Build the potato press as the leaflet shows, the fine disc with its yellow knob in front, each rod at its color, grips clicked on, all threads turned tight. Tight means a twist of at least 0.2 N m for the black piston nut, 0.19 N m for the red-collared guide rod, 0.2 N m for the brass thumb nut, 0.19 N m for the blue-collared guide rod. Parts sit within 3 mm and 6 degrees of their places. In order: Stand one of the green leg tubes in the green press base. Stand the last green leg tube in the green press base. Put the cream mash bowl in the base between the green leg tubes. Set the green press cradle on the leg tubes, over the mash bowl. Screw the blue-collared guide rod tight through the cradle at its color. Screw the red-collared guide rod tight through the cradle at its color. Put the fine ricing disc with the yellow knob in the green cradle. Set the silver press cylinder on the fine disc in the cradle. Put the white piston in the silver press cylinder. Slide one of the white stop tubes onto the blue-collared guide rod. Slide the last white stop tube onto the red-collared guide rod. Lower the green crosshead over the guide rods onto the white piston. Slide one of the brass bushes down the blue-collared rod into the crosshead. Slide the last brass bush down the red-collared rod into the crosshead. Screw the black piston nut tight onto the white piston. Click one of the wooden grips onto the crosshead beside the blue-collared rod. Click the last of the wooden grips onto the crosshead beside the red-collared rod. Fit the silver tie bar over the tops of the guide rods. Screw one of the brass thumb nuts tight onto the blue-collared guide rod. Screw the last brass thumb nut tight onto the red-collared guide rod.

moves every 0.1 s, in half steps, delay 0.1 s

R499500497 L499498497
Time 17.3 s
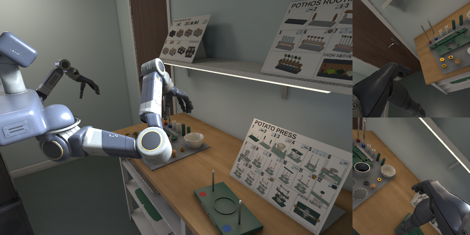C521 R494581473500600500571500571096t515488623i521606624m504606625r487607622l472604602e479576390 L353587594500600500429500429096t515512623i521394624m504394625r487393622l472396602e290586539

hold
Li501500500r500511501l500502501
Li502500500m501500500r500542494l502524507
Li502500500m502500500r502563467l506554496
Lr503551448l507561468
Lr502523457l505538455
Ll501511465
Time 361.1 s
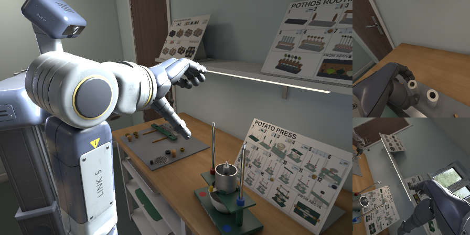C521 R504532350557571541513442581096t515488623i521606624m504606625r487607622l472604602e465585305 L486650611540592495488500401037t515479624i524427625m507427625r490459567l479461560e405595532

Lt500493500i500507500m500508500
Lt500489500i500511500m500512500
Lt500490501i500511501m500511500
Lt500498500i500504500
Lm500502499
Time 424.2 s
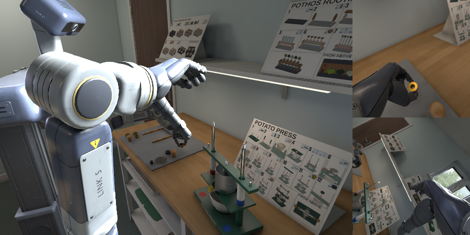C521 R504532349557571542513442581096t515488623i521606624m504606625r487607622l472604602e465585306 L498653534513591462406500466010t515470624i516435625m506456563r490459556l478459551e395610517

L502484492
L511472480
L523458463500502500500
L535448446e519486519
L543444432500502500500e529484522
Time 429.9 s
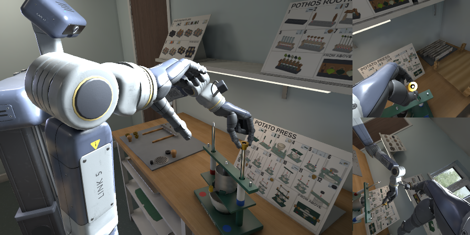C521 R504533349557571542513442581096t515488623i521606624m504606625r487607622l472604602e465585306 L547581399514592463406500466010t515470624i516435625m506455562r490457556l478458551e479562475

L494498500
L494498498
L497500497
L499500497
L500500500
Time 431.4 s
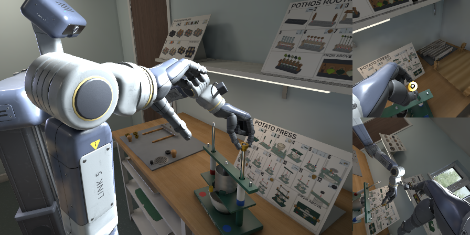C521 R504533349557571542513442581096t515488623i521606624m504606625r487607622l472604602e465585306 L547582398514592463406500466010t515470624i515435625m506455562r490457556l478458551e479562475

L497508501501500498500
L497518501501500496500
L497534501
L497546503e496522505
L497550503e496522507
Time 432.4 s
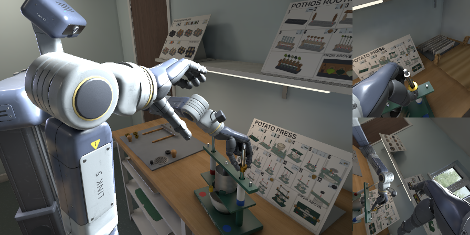C521 R504532349557571542513442581096t515488623i521606624m504606625r487607622l472604602e465585306 L547603398515592463406502466010t515470624i515435625m506455562r490457556l478458551e477573477

L497526501
L497516503
hold
Lt501486496i502516495
hold
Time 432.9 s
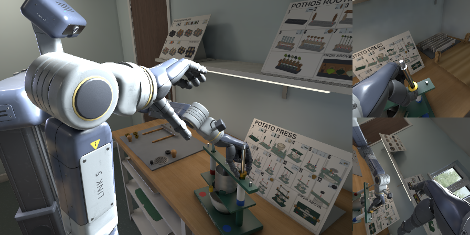C521 R504533349557571542513442581096t515488623i521606624m504606625r487607622l472604602e465585306 L547607398515592463406502466010t515470624i515435625m506455562r490457556l478458551e476576477

L496498501
hold
L497500501502500501500
L497502501
L496504501
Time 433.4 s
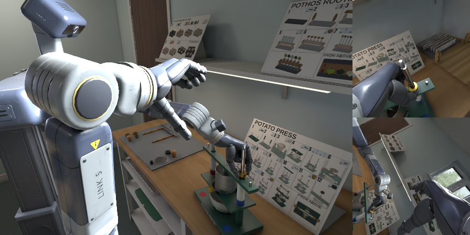C521 R504533349557571542513442581096t515488623i521606624m504606625r487607622l472604602e465585306 L547607398515592464406502466010t515470624i515435625m506455562r490457556l478458551e477576477

L496506501
L497502503
hold
L495498503
hold
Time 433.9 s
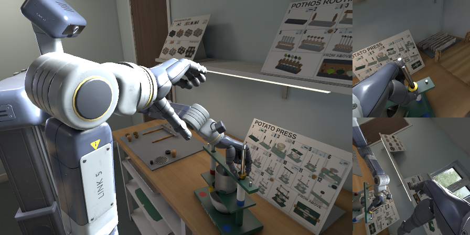C521 R504533349557571542513442581096t515488623i521606624m504606625r487607622l472604602e465585306 L547608398515592464406502466010t515470624i515435625m506455562r490457556l478458551e476576477

L496500501
L496500499
L498500499
hold
L499498504
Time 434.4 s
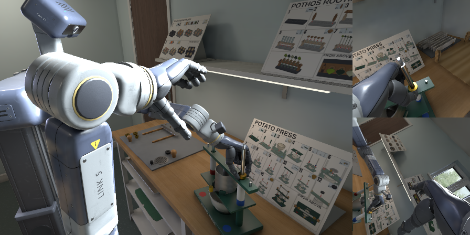C521 R504532349557571542513442581096t515488623i521606624m504606625r487607622l472604602e465585306 L547609398515592464406502466010t515470624i515435625m506455562r490457556l478458551e476576476

hold
hold
L495500503
hold
hold
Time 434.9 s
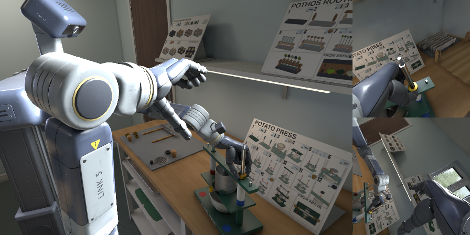C521 R504533349557571542513442581096t515488623i521606624m504606625r487607622l472604602e465585306 L547609398515592464406502466010t515470624i515435625m506455562r490457556l478458551e476576477

hold
L497504501
L497510501499500502500
hold
L496504501
hold
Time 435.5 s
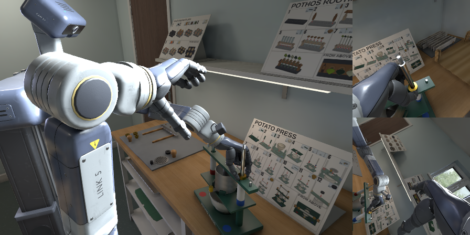C521 R504532349557571542513442581096t515488623i521606624m504606625r487607622l472604602e465585306 L547610398514592464406501466010t515470624i515435625m506455562r490457556l478458551e476577477

hold
Lt500493498i501508498
Lt500499500i500501500
Lt500501500i500498500
Lt500502500i500497500
Lt500503500i500496500
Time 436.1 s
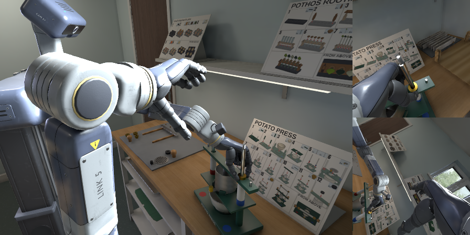C521 R504533349557571542513442581096t515488623i521606624m504606625r487607622l472604602e465585306 L547610398514592464406501466013t515472624i515434625m506455562r490457556l478458551e476577476

Lt500506500i500494500m500501503r500501502l500501501
Li500493500m500501506r500503503l501503503
Lt500504500i500495500r500502506l500501504
Li500499500m500500506r500501504l500501503
Li500502500m500500506r500500503l500499504
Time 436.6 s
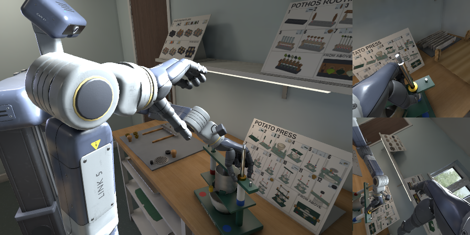C521 R504533349557571542513442581096t515488623i521606624m504606625r487607622l472604602e465585306 L547611398514592464406501466022t515478624i515426625m506456569r490460561l478460555e476577476

L496492505m500500505r500500502l501501504
L495484509r500500502l501501504e502490507
L492468516r500500502e503482516
L487448525m500500501r500500502e503476524
L483430539r500500502
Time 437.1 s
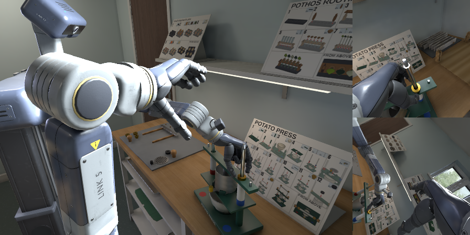C521 R504533349557571542513442581096t515488623i521606624m504606625r487607622l472604602e465585306 L546606401514592464406501466021t515479624i515428625m506456574r490460564l479461559e476575478

L477420551500502500500
L473420563
L471426570500502500500e490472558
L469434576
L467442582500504500500
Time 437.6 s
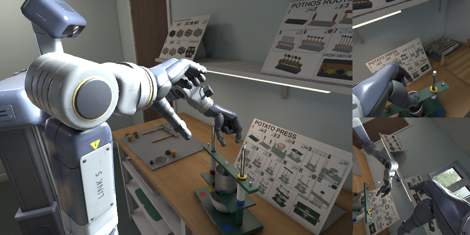C521 R504533349557571542513442581096t515488623i521606624m504606625r487607622l472604602e465585306 L539583419514592464405502467021t515479624i515428625m506456574r490460566l479461560e474567495

L463454587
L461464593499504502500e462498570
L459474594499504502500e455502572
L456482595500504500500e448512569
L456490597500504500500e440522567
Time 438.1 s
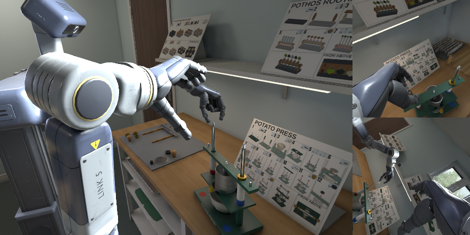C521 R504533349557571542513442581096t515488623i521606624m504606625r487607622l472604602e465585306 L528574444513592463404502471021t515479624i515428625m506456574r490460566l479461560e462568514

L454498596e436526561
L452506594499502502500e432530553
L453512592499504502500e425534549
L453516592
L451520591
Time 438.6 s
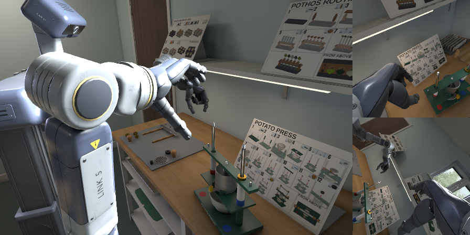C521 R504532349557571542513442581096t515488623i521606624m504606625r487607622l472604602e465585306 L516576470512592462404501473021t515479624i515428625m506456574r490460566l479461560e442578529

L450526589i500499500
L448530588e412544518
L447534586e410542511
L448536582e413544501
L447538579500498500500e417546490
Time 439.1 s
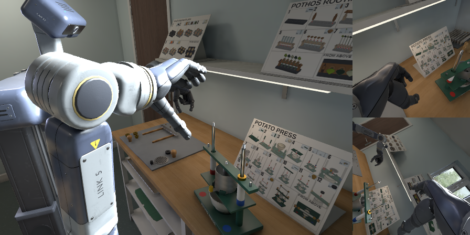C521 R504532349557571542513442581096t515488623i521606624m504606625r487607622l472604602e465585306 L504584492511592462404501473022t515479624i515427625m506456574r490460566l479461560e422588533

L447540579e420544482
L445542579500496500500e426542476
L443544576e432540471
L442546574499496502500e437536467
L443548572499494502500e443534462
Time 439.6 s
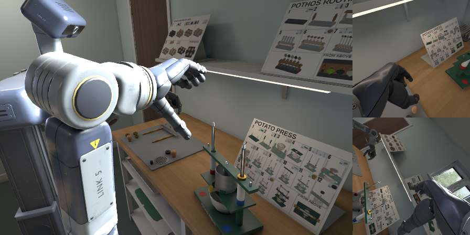C521 R504532349557571542513442581096t515488623i521606624m504606625r487607622l472604602e465585306 L487598516513591462405501470022t515479624i515427625m506456574r490460566l479461560e397603525

L441550571500494500500e448532460
L439550571500494500500
L438548568502492501500t501501500
L438550566501492503500
L436550565499492502500t500501500
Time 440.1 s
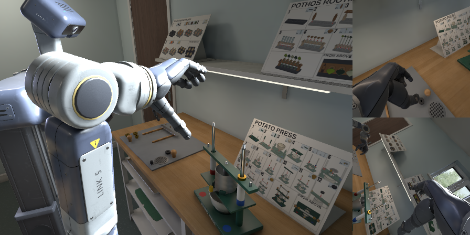C521 R504532349557571542513442581096t515488623i521606624m504606625r487607622l472604602e465585306 L471612535515591463407501464023t515479624i515427625m506456574r490460566l479461560e385611514

L436550565500492500500e501532458
L435550565500492500500e518534459
L435550563499492502500e516524470
L433548564501490503500e515516480
L433548564502490501500e508510488
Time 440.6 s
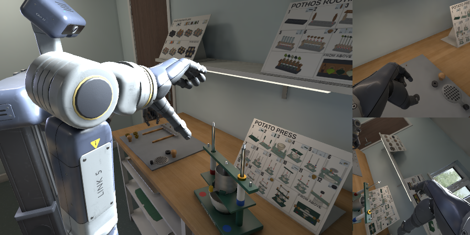C521 R504532350557571542513442581096t515488623i521606624m504606625r487607622l472604602e465585306 L453626553518591464410500456023t515480624i515427625m506456574r490460566l479461560e387618505

L433548562500492500500e498500499
L431546564500492500500e502496507
L432544566500492500500e501492515
L434544567502494501500e492482525
L433542569501494503500e483474532
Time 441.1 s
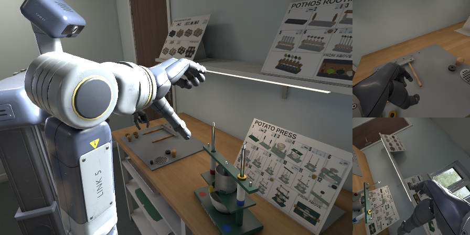C521 R504532350557571542513442581096t515488623i521606624m504606625r487607622l472604602e465585306 L435639572521591464414501450023t515480624i515427625m506456574r490460566l479461560e386616508

L433540569
L438536566500496500500
L447530558
L460524546502498501500
L474514529
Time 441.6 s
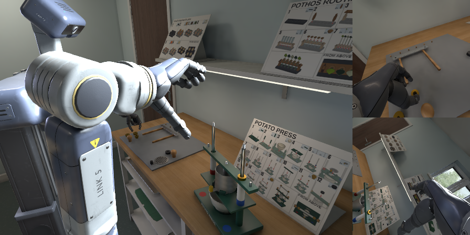C521 R504532350557571542513442581096t515488623i521606624m504606625r487607622l472604602e465585306 L420649589522591464415500447023t515480624i515427625m506456574r490460566l479461560e384605519

L487506515
hold
L498500499
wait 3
L499498497
L499500496
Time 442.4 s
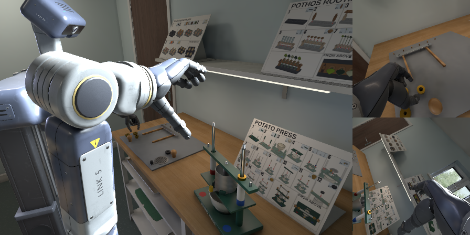C521 R504532350557571541513442581096t515488623i521606624m504606625r487607622l472604602e465585306 L419650591522591465415500447023t515480624i515427625m506456574r490460566l479461560e384604521

hold
hold
hold
L502510494
L506522489500498500500
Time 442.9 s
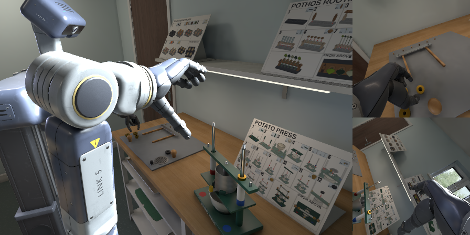C521 R504532350557571541513442581096t515488623i521606624m504606625r487607622l472604602e465585306 L419651590522591465415500447023t515480624i515427625m506456574r490460566l479461560e384604521

L507532485
L508538484
L507534485
L503524490502500501500
L502512494
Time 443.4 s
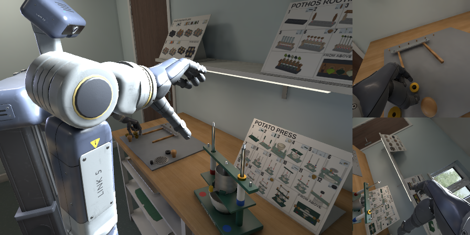C521 R504532350557571541513442581096t515488623i521606624m504606625r487607622l472604602e465585306 L421660587522591466416500446023t515480624i515427625m506456574r490460566l479461560e386609517

hold
hold
Lt500495500i500504500
Lt500488500i500511500
Lt500498500i500502500
Lt501493499i501506499m500500499r500500499l500500499
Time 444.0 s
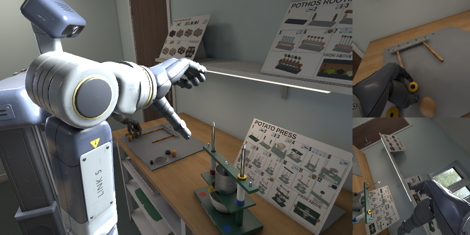C521 R504532350557571541513442581096t515488623i521606624m504606625r487607622l472604602e465585306 L421660587522591466416500446013t515473625i515433626m506456574r490460566l479461560e386609517

Lt501489497i501511497m500500497r500500497l500500497
Lt502483495i502516495l501500497
Lt501485496i502515496m500500497r500500497
L498492499m500500497r500500497l501499497
L499484497m500500497
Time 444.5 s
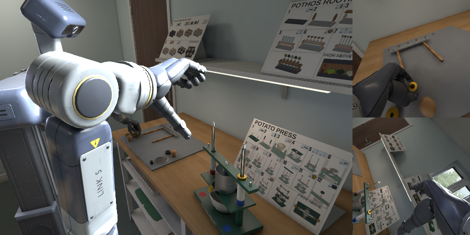C521 R504532350557571541513442581096t515488623i521606624m504606625r487607622l472604602e465585306 L421660587522591466416500446010t516471624i516435625m507456571r490460562l479461556e386609517

L497472497m500500497r500500497l500500498
L497468497m500500497r500499497l500500498
L498472499
L498480499m500500497r500499498l500499498
L498490499
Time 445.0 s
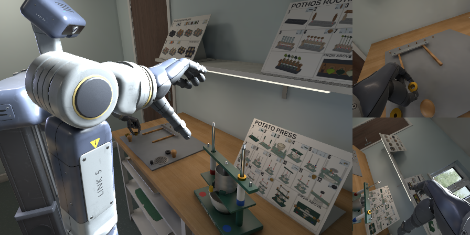C521 R504532350557571541513442581096t515488623i521606624m504606625r487607622l472604602e465585306 L421653586522591466416500446010t515471624i516436625m507456566r490459558l479460553e385609516

L498496499
L498498499m500499498r499499499l500499499
hold
L499496497
L504490495r500498499
L510480489500502500500
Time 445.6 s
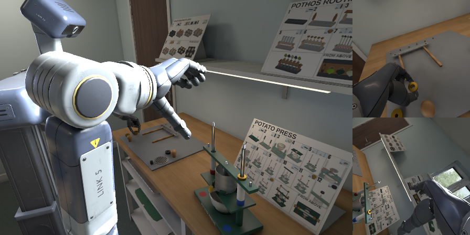C521 R504532350557571541513442581096t515488623i521606624m504606625r487607622l472604602e465585306 L422652586522591466416500446011t515471624i516436625m507455563r490458556l478459551e385609516

L523470476500506500500e496508488
L538460462500508500500
L553454448500510500500
L563452436500512500500
L566452433499512497500
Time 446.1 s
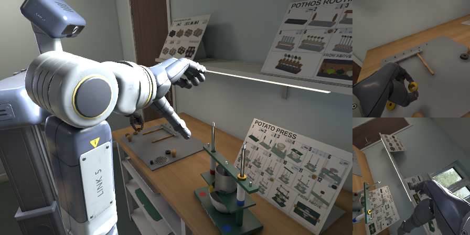C521 R504532350557571541513442581096t515488623i521606624m504606625r487607622l472604602e465585306 L432642577519592465412500452011t515471624i516436625m507455563r490457556l478459551e386614510

L566454433499512497500
L565456435500512500500
L564456435500512500500e513508492
L562454432498512499500e513506494
L564454433498510499500e516506497
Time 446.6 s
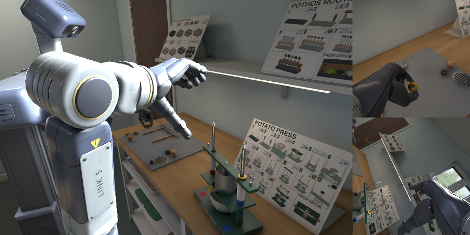C521 R504532350557571541513442581096t515488623i521606624m504606625r487607622l472604602e465585306 L450630558515592464407500462011t515471624i516436625m507455563r490457556l478459551e391618507

L565456431499508497500e519504500
L563456430499508497500
L560454431500508500500
L560454431500508500500
L560454431
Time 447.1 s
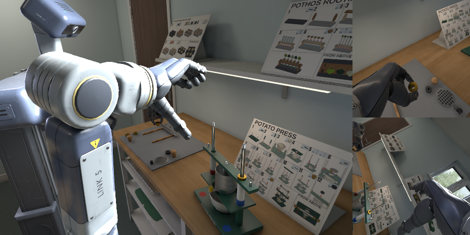C521 R504532349557571541513442581096t515488623i521606624m504606625r487607622l472604602e465585306 L468617539512592462405500470011t515471624i516436625m507455563r490457556l478459551e397618508

L559456429501504498500
L559456429501504498500
L557454428e533482528
L557454428498502499500e536478531
L555454428e545476529
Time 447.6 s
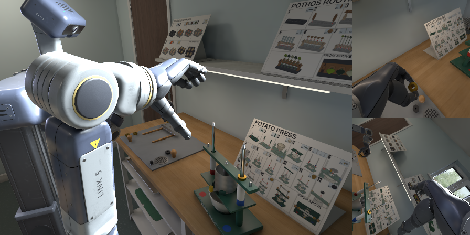C521 R504532349557571541513442581096t515488623i521606624m504606625r487607622l472604602e465585306 L484606521511592463404501473011t515471624i516436625m507455563r490457556l478459551e404615512

L553454427e552472528
L552454424
L552454424501498498500
L552454424501496498500
L549454421
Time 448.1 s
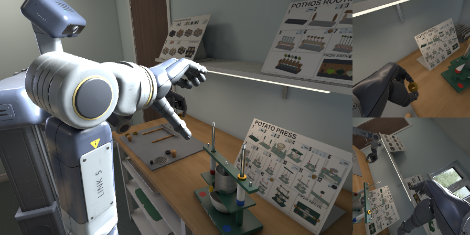C521 R504532349557571541513442581096t515488623i521606624m504606625r487607622l472604602e465585306 L501592498511592463404501473011t515471624i516436625m507455563r490457556l478459551e424605521

L547456421500496500500
L547458421500494500500e580450501
L545458420e578448494
L544460418499496497500e578450481
L543462415501496498500
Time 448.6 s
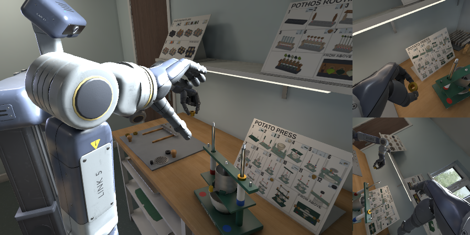C521 R504532349557571541513442581096t515488623i521606624m504606625r487607622l472604602e465585306 L515580475513592463405501469011t515471624i516436625m507455563r490457556l478459551e446591519

L541466413501496498500
L539470412
L536476415498498499500
L532482422500498500500e550464455
L522492438e535472465
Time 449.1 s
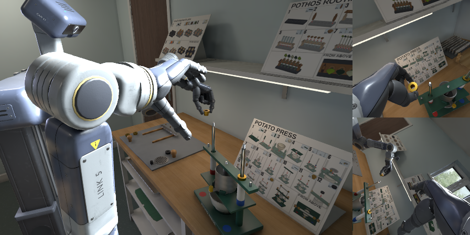C521 R504533349557571542513442581096t515488623i521606624m504606625r487607622l472604602e465585306 L527573451514592463406501467011t515471624i516436625m507455563r490457556l478459551e464579507

L514498458
L507508479
L500516494
L496512499
hold
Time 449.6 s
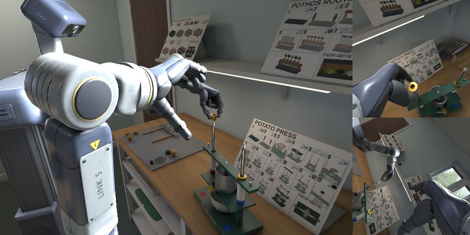C521 R504533349557571542513442581096t515488623i521606624m504606625r487607622l472604602e465585306 L530575442514592464406501466011t515471624i516436625m507455563r490457556l478459551e467579503

hold
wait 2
L497498503
L496498505
hold
hold
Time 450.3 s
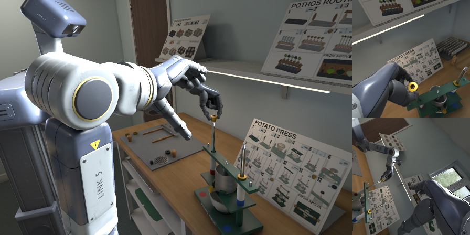C521 R504533349557571542513442581096t515488623i521606624m504606625r487607622l472604602e465585306 L530575443514592464406501466011t515471624i516436625m507455563r490457556l478459551e467579503

hold
L497502503t500485496l500499500
L494506504499500497500
L494508504
L497510503
L497512501
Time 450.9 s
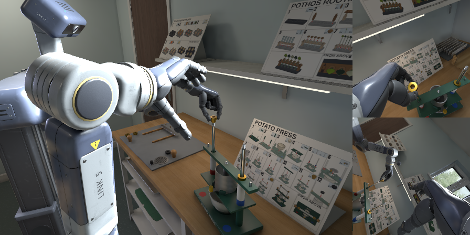C521 R504533349557571542513442581096t515488623i521606624m504606625r487607622l472604602e465585306 L530576443515592463406502466010t515471624i516435625m507455563r490457556l478458551e465581504

L497514501
L497512501
L496510501
L495508503
L497504503
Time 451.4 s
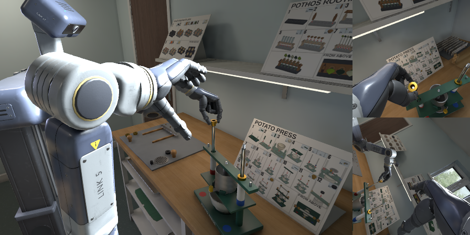C521 R504533349557571542513442581096t515488623i521606624m504606625r487607622l472604602e465585306 L530580443515592463406502466010t515471624i516435625m507455563r490457556l478458551e464584504

L497502503
L497500503
L495500503
L494500500
L496500499
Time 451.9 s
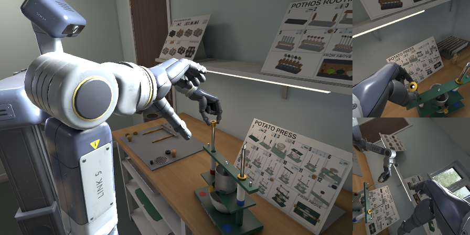C521 R504533349557571542513442581096t515488623i521606624m504606625r487607622l472604602e465585306 L530581443515592463406502466010t515471624i516435625m507455563r490457556l478458551e464584504

L499500497
L499500497
L500500500
L501500504
hold
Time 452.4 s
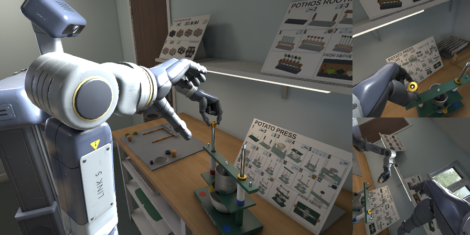C521 R504533349557571542513442581096t515488623i521606624m504606625r487607622l472604602e465585306 L530581443515592464406502466010t515471624i516435625m507455563r490457556l478458551e464584504

L496500505
L496500505
L497502503
L496502501
hold
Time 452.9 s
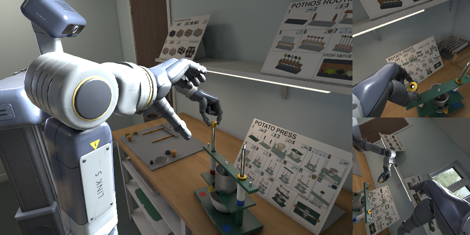C521 R504533349557571542513442581096t515488623i521606624m504606625r487607622l472604602e465585306 L530581443515592463406502466010t515471624i516435625m507455563r490457556l478458551e464585504

hold
L498504499504500501500
L498510499507500504500
L496526499
L496542499502500501500e487520506
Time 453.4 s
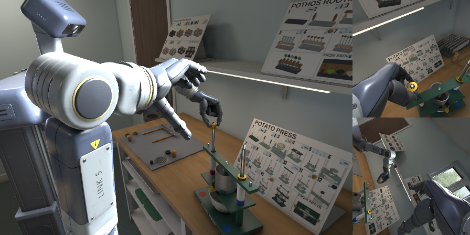C521 R504532349557571542513442581096t515488623i521606624m504606625r487607622l472604602e465585306 L530584443513593466406501466010t515471624i516435625m507455563r490457556l478458551e464585503

L497552501
L497554503
L495554503
L496552501
L497546501t502486496
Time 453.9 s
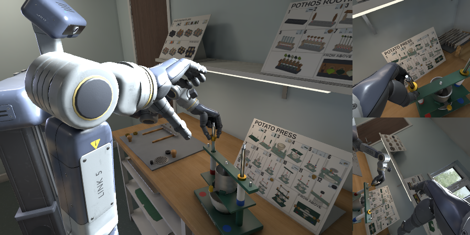C521 R504532349557571542513442581096t515488623i521606624m504606625r487607622l472604602e465585306 L530599443513593467406501466010t514471624i516435625m507455563r490457556l478458551e458594504

L497540501
L497528501
L497518501e492504504
hold
hold
